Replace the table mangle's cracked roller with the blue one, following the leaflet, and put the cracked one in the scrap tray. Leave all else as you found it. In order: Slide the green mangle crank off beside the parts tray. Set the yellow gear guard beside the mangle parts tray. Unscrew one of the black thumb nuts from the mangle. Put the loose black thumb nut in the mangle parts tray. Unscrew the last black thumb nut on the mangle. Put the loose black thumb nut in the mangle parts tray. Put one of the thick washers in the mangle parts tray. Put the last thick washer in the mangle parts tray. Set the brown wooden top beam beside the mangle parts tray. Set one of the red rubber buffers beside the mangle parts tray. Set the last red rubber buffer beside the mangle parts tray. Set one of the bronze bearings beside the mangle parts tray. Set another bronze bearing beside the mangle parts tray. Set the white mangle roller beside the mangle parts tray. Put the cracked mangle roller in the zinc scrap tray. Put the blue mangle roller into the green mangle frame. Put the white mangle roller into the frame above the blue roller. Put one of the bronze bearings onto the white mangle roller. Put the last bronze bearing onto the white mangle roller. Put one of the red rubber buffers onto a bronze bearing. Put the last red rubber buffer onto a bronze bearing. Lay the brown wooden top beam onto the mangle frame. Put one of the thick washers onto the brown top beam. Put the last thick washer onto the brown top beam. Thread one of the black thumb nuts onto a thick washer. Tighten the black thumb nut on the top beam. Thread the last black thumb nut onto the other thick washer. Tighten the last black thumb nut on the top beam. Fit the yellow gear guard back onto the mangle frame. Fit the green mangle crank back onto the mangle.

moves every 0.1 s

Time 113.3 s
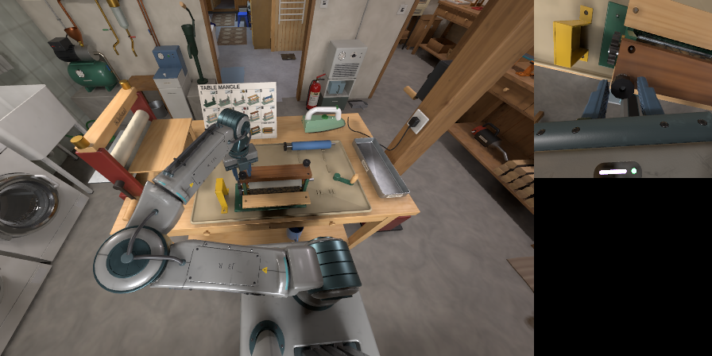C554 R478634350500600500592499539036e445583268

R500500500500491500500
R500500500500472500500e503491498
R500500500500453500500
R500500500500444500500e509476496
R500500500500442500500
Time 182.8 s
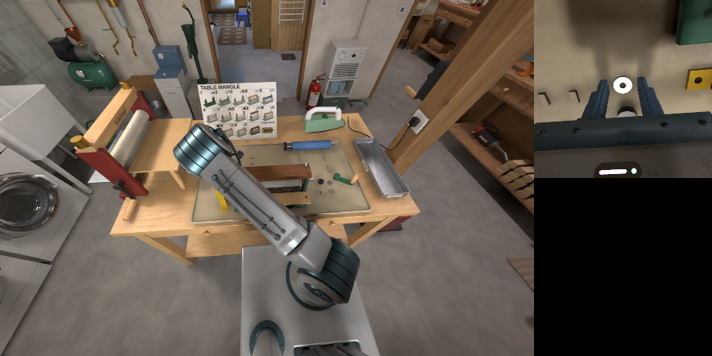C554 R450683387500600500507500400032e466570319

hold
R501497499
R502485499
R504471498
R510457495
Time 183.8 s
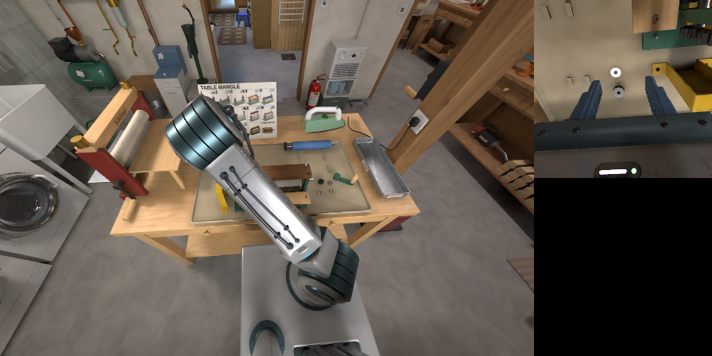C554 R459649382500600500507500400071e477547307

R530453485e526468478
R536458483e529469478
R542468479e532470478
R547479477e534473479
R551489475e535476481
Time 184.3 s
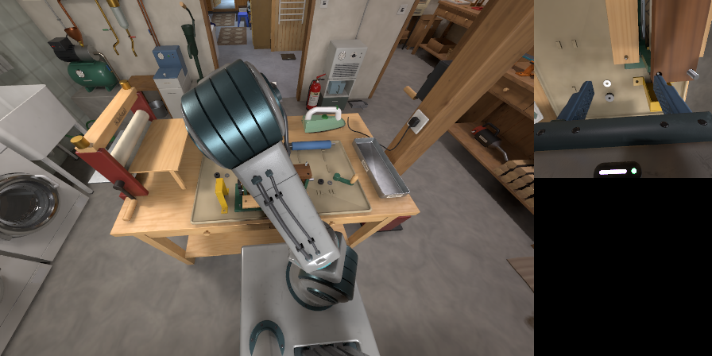C554 R479630372500600501507501400078e493531295

R553495475e536479482
R553498474e537481483
R551499475e538484484
R542499479
R531499485
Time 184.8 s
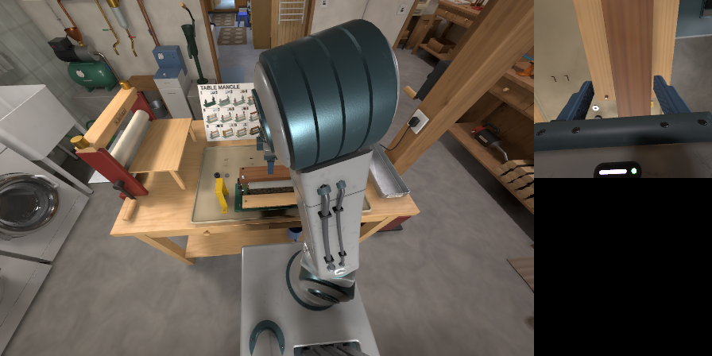C554 R504629360500600501507501400078e512521286

R516500492
R505500497
hold
R500500501
hold
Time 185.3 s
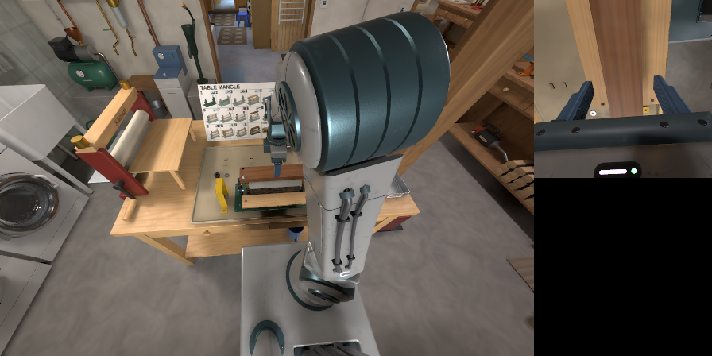C554 R509629357500600500507500400078e516520285

R500501500
R500509500
R501518501
R500524501
R500524501500499500500
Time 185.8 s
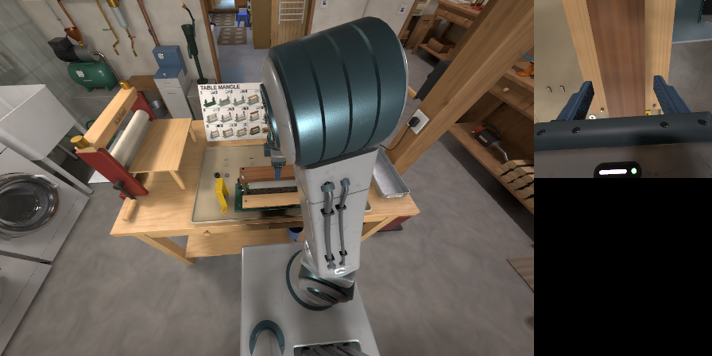C554 R509635358500600500507500400078e512522288

R500519499
R501513500
R500507500
hold
hold
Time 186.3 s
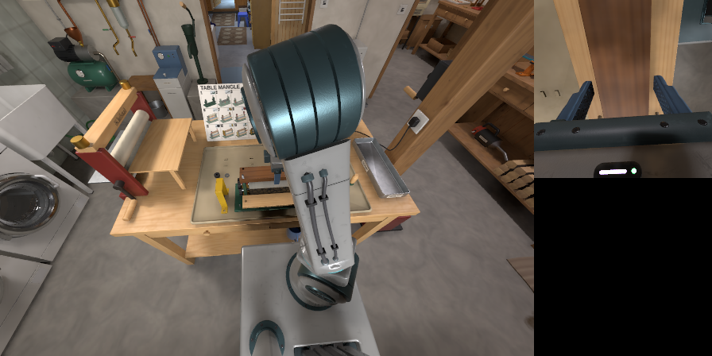C554 R509641358500600500508500400078e508524292

R500500500500500500460
R500500500500500500460
R500500500500500500460
R500499500500500500490
R500498500500500500490
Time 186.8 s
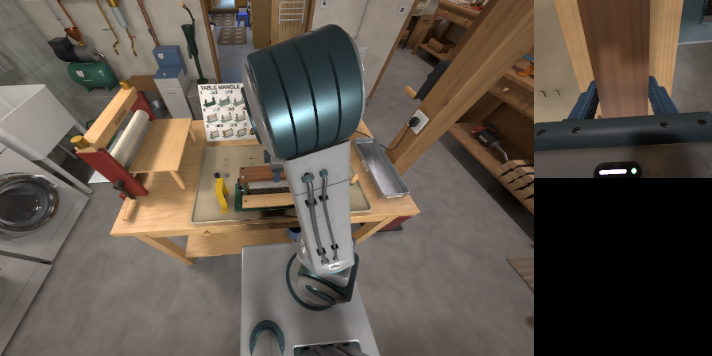C554 R509641358500600500508500400059e508524292

R500492500500500500490
R501485500e505496492
R501480500e509495489
R500479500e511495490
R500486500e508497494
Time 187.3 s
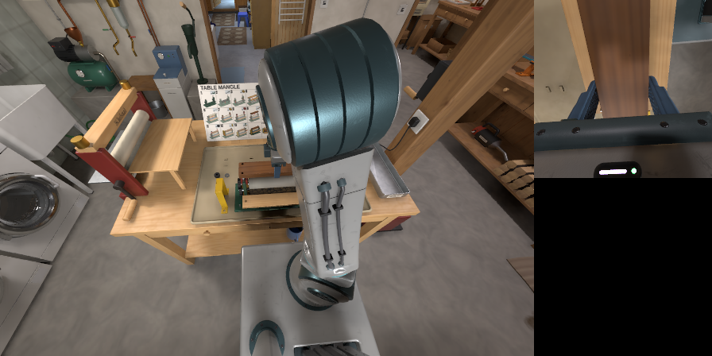C554 R509633358500600500508500400059e512522288

Re503499498
hold
hold
R501490500
R502481501
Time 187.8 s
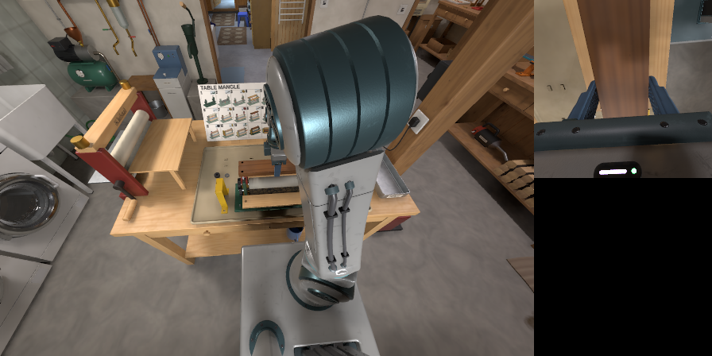C554 R509631358500600500508500400059e514521286

R507480505
R515486511
R527492520
R537495527
R544500531
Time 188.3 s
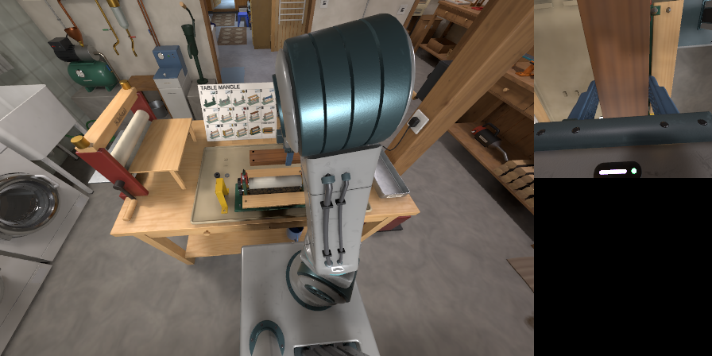C554 R522625367500600500508500400059e515521290

R545504532e488513535
R544509531e490516539
R543512531e495517541
R542517530e501519543
R541521529e505521543
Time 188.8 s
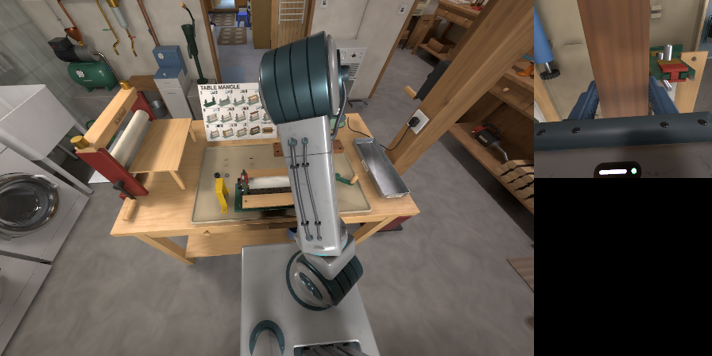C554 R544632383500600499508499400059e511530311

R538527527e508523543
R535531525e511525542
R531538522e512526540
R526543519e512528537
R519547514e511528533
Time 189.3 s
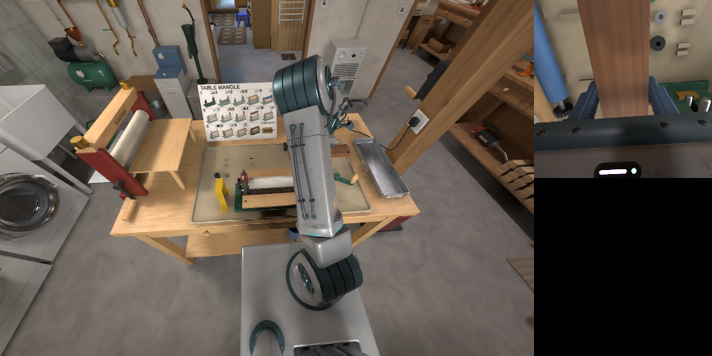C554 R561652394500600499508499400059e517543333

R512550510501501500500e509528529
R506551506e508527526
R503551503e507526523
R501542501e505522518
R500531500
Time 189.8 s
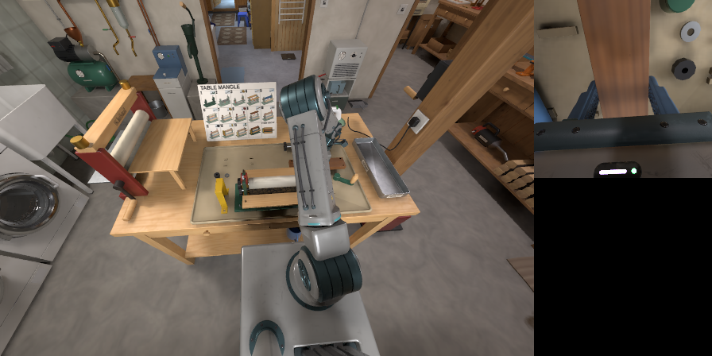C554 R564677397499600500507500400059e521558346

R499518500
R499511499
R500504500
R500501500
hold
hold
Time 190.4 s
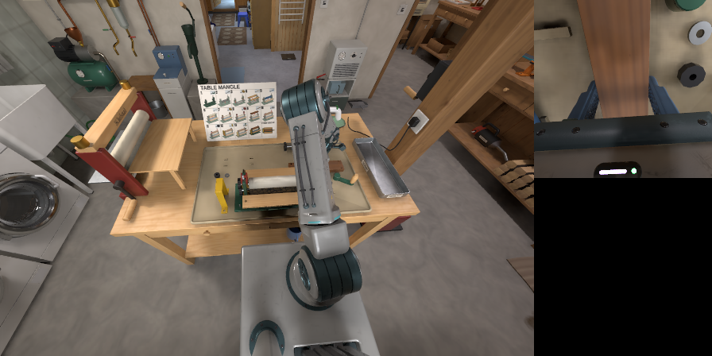C554 R564681397500600500507500400059e522561349

R500500500500500500514
R500501500500500500513
hold
R499492500
R499479500
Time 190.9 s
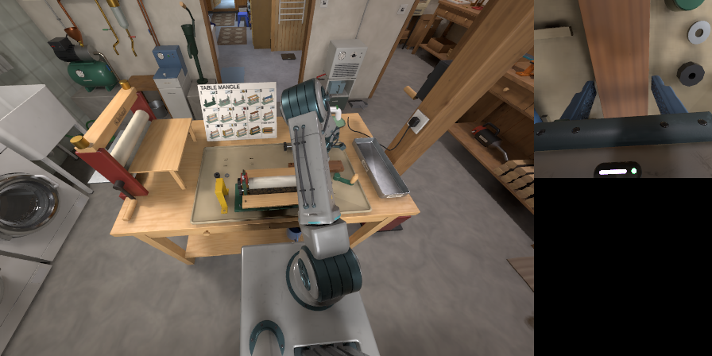C554 R563679397500600500507500400072e522560348

R498464497500507500500
R497454492500519500500e484477479
R493449488500529500500e478475475
R490448486500534500470e477475472
R489448483499535500500e478475469
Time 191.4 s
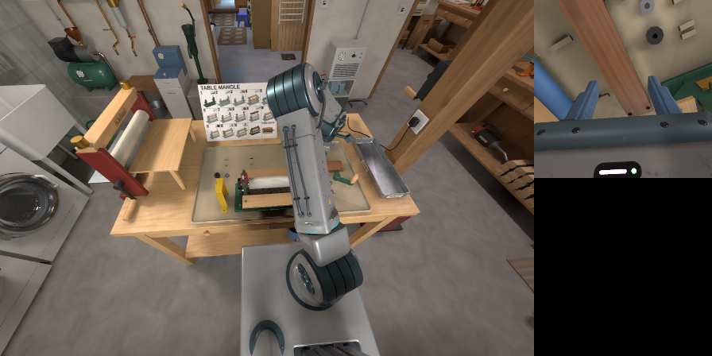C554 R560654392500600501465501406048e514548337

R488449480499535500500e479477467
R485452476499535501500e479477464
R482455471499535501500e479478461
R479463467499535500500e478480459
R477473463499533500500e478483457
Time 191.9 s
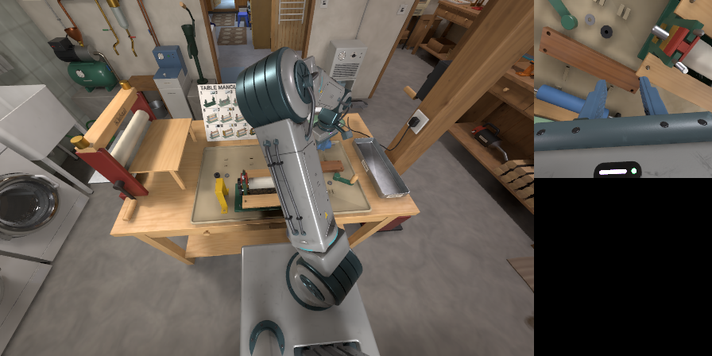C554 R551632378500600501416500445042e503536317

R475487460499532500500e477489460
R474500459499532501500e475494463
R477509465499528500500
R483514475499522500500
R491512486499514500500
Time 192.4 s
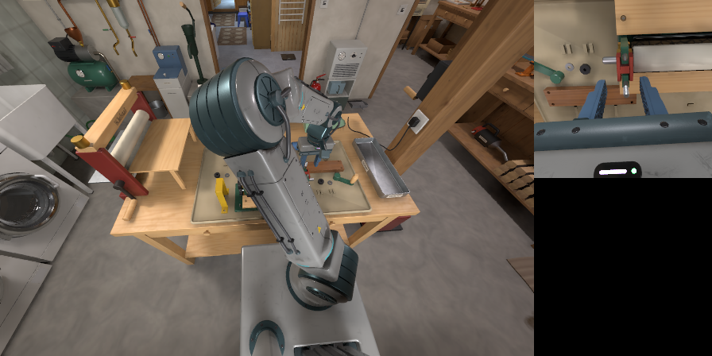C554 R540633361500600501400500490042e492533300

R497506494
hold
R500500500
hold
R500506500
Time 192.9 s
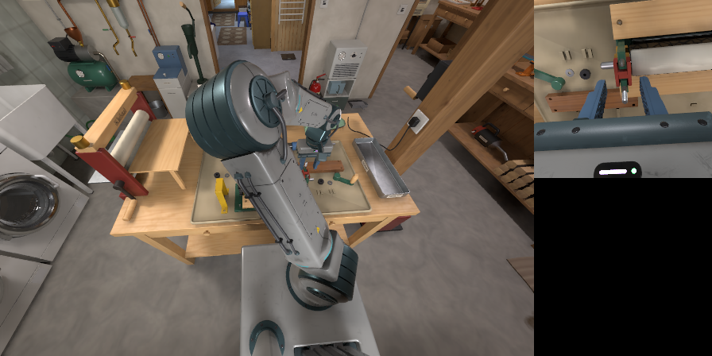C554 R540634360500600500400500493042e491533300

R500515500
R500523500
R500526500e499508516
R500522500500499500500e498508515
R500516500
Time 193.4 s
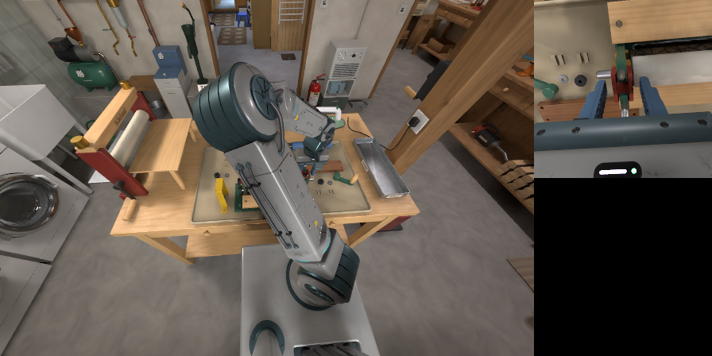C554 R540645360500600500400500492042e490537306

R500510500
hold
hold
R500499500500500500460
R500500500500500500460
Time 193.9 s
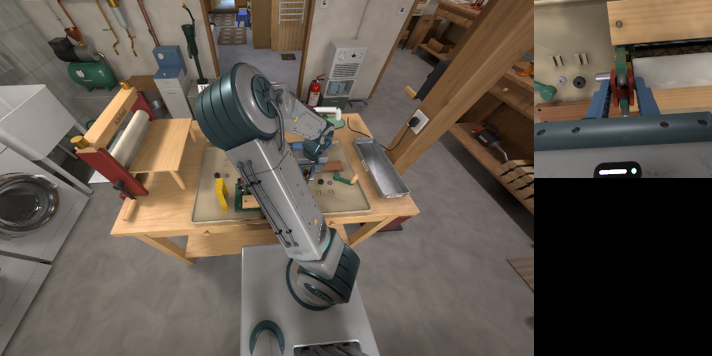C554 R540647360500600500400500492025e490537308

R500500500500500500469
hold
hold
R500494501
R500484501
R501474500
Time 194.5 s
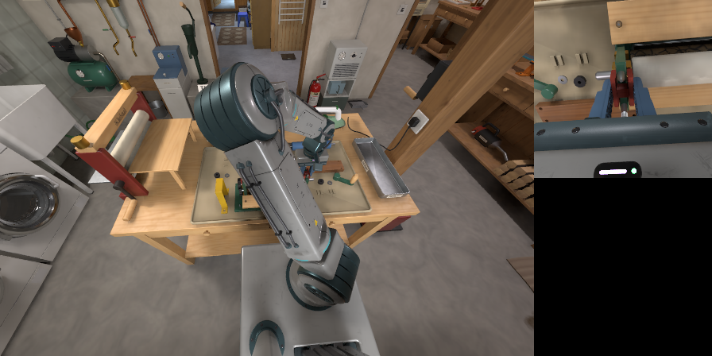C554 R540646360500600499400500492024e491536306

R500467500e501491480
R500466500e500493481
R500469500e500494484
R501479500
R501491500
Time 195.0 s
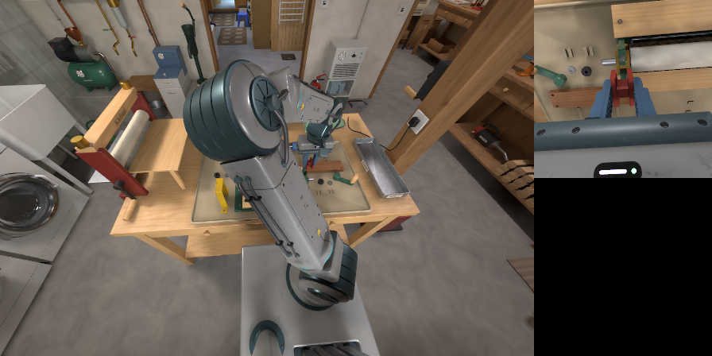C554 R540629360500600500400500492024e491532297

hold
R500500500
hold
R498497502
R495494506
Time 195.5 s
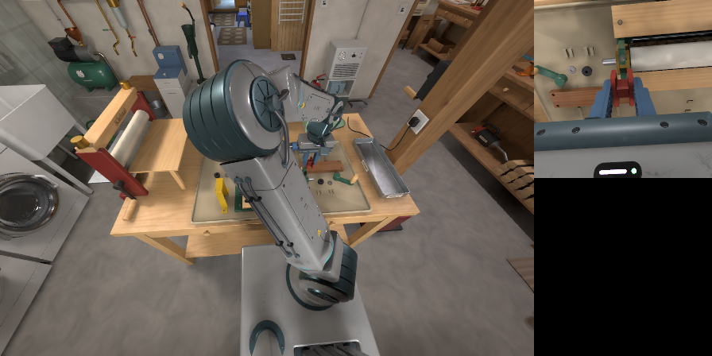C554 R540628360500600500400500492024e491532297

R487495515
R479500526
R473509534e486518521
R470520537e483523526
R471530535e483525529
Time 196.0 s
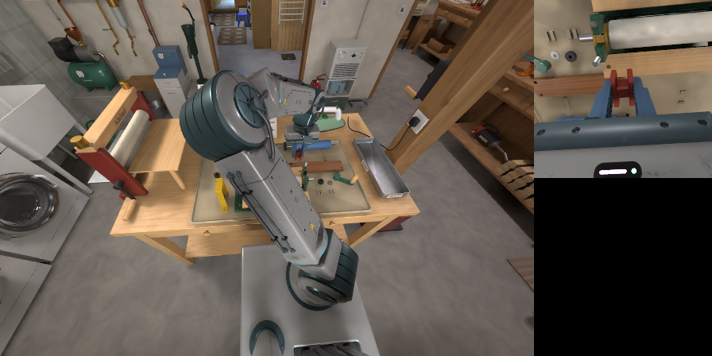C554 R529631373500600499400500492024e485539305

R474537532e485526529
R477542528e487528528
R480545525501501501500e488530527
R481547523e489531526
R483548522e490532525
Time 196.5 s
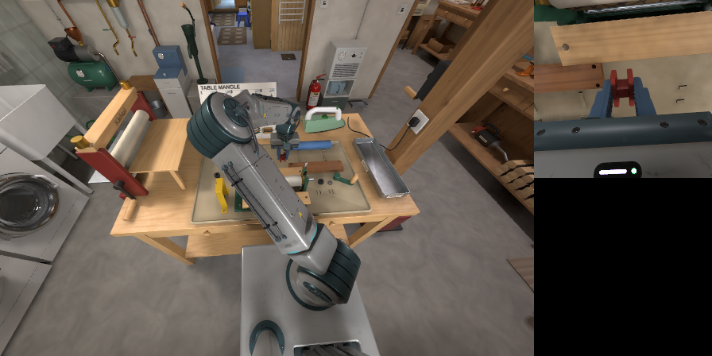C554 R517653388500600499400500493024e478555320

R484550520e492533524
R486551517e493533522
R490547512e495530519
R495539507
R499528503
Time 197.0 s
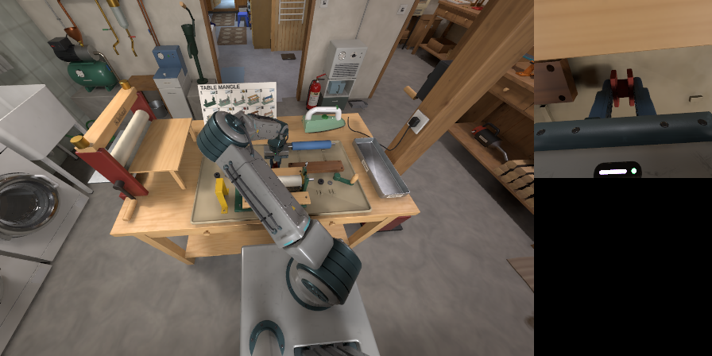C554 R511677395500600499400500493024e475571330

R500518500
R500509500
hold
hold
R501501500500500500514
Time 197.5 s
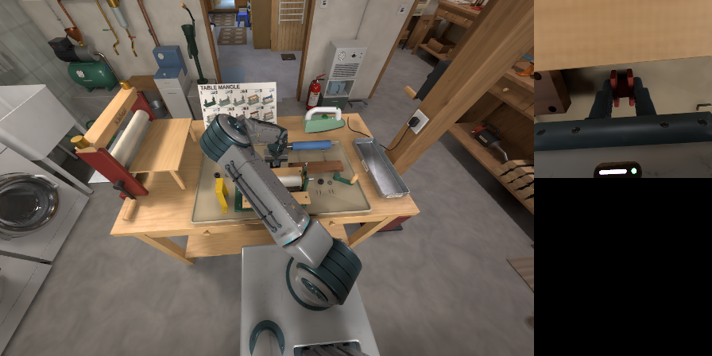C554 R511682396499600500400499493024e475573332

R500501500500500500513
hold
hold
R501497499
R501486500
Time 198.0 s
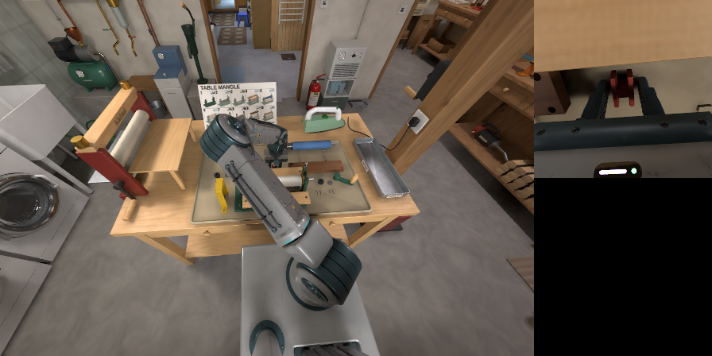C554 R511682395500600500400500493037e475573332

R500474499e498487490
R496462495e497480482
R492457489e496475476
R486455483
R482456477500500500504
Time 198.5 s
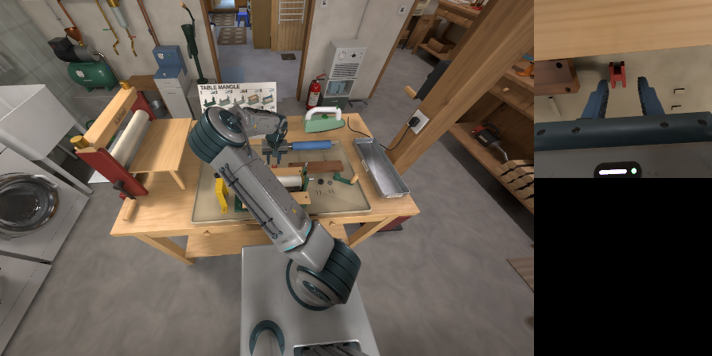C554 R508663392499600500400499493037e474561322

R478458473
R477460471e493475458
R475463470
R473466468
R472469466
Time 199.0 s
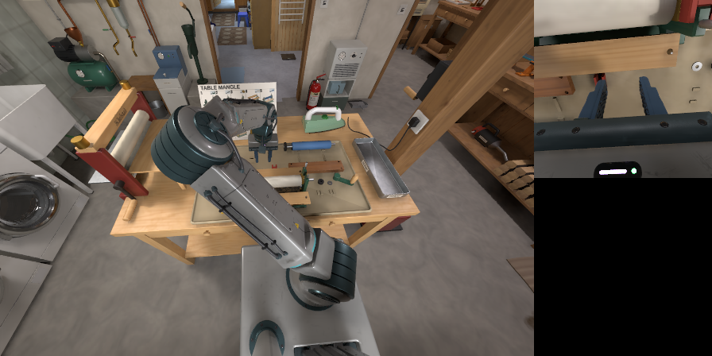C554 R495643377499600501400500493041e472547299

R472473464499500500500e499485454
R470480462e498490455
R469488462
R474495469
R482500478499500500500
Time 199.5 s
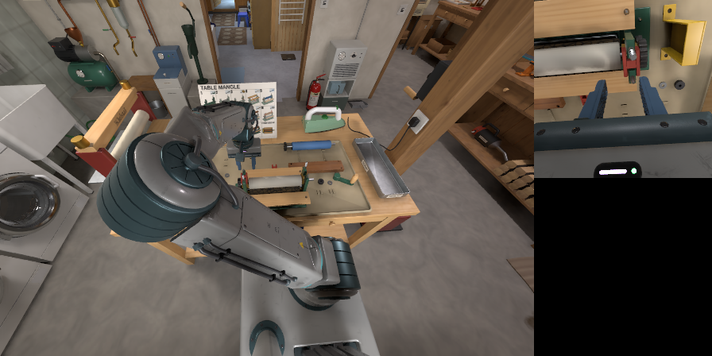C554 R480633358500600501400500493041e472541277

R491502489
hold
hold
R500502500
R500510500
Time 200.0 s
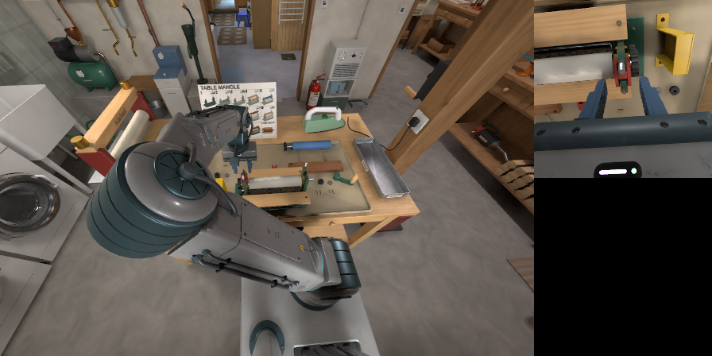C554 R478634355500600500400500493041e472541274

R500519501
R501524501e490510508
R501525501
R500520500
R500514500
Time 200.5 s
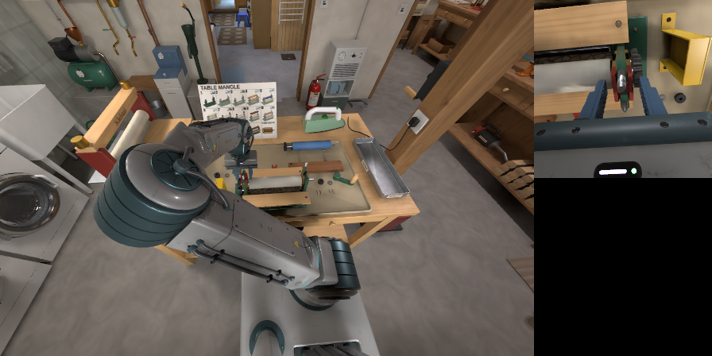C554 R478645355500600500400500493041e468545278

R501507499
hold
R500500500
R500500501500500499460
R500500501500500499460
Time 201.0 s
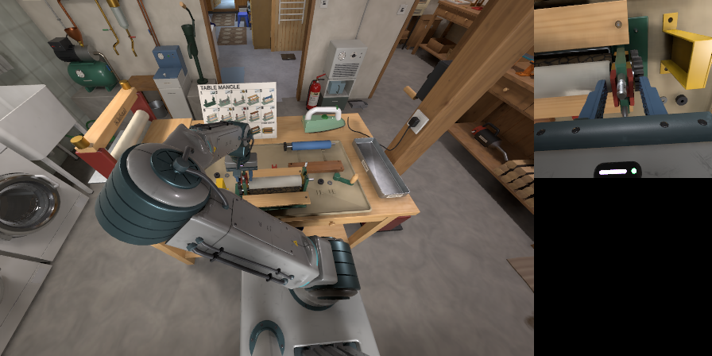C554 R478647355500600500400500493041e467546279

R500500500500500500460
R500500500500500501490
R501498500500500500490
R501490500500500500490
R500480500
